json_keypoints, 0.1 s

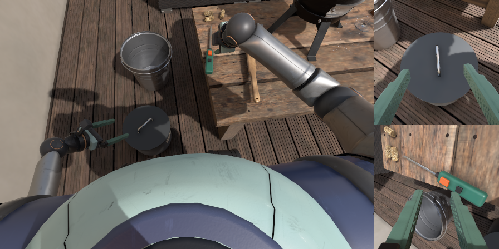R 578 -186 520, 62 -1 -79, -79 1 -62, 41. L 371 235 342, 45 -57 -69, -78 -62 0, 80. Camera 95 -8 1004, 36 -5 -93, -14 -99 0
{"right": {"points": [503.9, -184.8, 614.2, 601.8, -186.6, 538.6, 554.2, -185.8, 501.1]}, "left": {"points": [317.2, 303.5, 423.9, 332.4, 204.1, 341.6, 410.4, 266.0, 341.4]}}

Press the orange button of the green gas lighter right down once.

{"right": {"points": [475.3, -187.9, 637.9, 586.9, -189.9, 572.7, 511.1, -188.5, 513.7]}, "left": {"points": [317.4, 303.6, 423.6, 332.5, 204.1, 341.5, 410.5, 265.9, 341.2]}}
